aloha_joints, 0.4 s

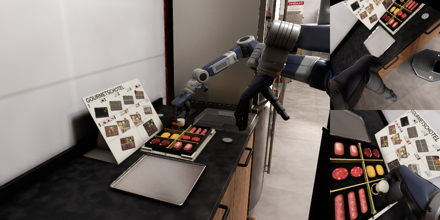R joints 81 94 -114 97 93 -29 -2, 475 -371 80, -1 0 -100, 96 28 0, 21, tips 15 22 124, 15 70 125, 6 45 62, -10 42 56, -22 42 51. L joints -61 97 58 125 -99 -114 -100, 304 185 272, -30 22 -93, -76 53 37, 96, tips 15 12 123, 21 -106 124, 4 -106 125, -13 -107 122, -28 -104 102. Torso joints 672. Base. Camera 624 888 549, -5 -95 -31, -100 7 -3
[-1.065, 1.698, 1.019, 2.186, -1.735, -1.984, -1.745, 1.00, 0.015, 0.012, 0.123, 0.021, -0.106, 0.124, 0.004, -0.106, 0.125, -0.013, -0.107, 0.122, -0.028, -0.104, 0.102, 1.410, 1.643, -1.984, 1.698, 1.619, -0.510, -0.036, 0.21, 0.015, 0.022, 0.124, 0.015, 0.070, 0.125, 0.006, 0.045, 0.062, -0.010, 0.042, 0.056, -0.022, 0.042, 0.051, 0.672, 0.000, 0.000, 0.000]

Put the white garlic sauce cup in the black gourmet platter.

[-1.065, 1.700, 1.016, 2.183, -1.739, -1.986, -1.744, 1.00, 0.015, 0.012, 0.123, 0.021, -0.106, 0.124, 0.004, -0.106, 0.125, -0.013, -0.107, 0.122, -0.028, -0.104, 0.102, 1.378, 1.670, -2.048, 1.717, 1.468, -0.442, 0.203, 0.05, 0.016, 0.032, 0.122, 0.016, 0.059, 0.123, 0.006, 0.045, 0.062, -0.010, 0.042, 0.057, -0.021, 0.042, 0.051, 0.670, 0.000, 0.000, 0.000]
